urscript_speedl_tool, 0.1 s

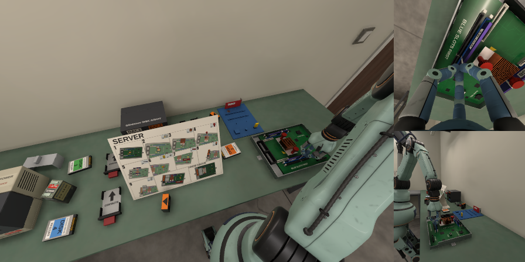R 533 630 349, 0 100 1, -27 -1 96, 0, tips 0 -7 148, 7 4 148, -7 4 147. Base. Camera 695, 0 79 61, 100 0 0

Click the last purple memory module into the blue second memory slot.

speedl(in_tool([0.000, 0.002, 0.019, 0.00, 0.00, 0.00]), a=5)
rq_move(255)
set_thumb([0.000, 0.016, -0.003])
set_index([-0.016, -0.009, -0.007])
set_middle([0.014, -0.007, -0.008])
set_base([0.000, 0.000, 0.00])
